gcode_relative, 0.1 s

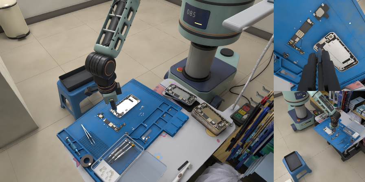R 712 76 479, -9 4 -100, -41 -91 0, 10. Camera 945 521 1083, -44 -55 -71, -77 63 -1

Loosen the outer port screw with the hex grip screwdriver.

G91 G1 X-0.1 Y0.0 Z3.0 A0.0 B0.0 C0.8 S0.0
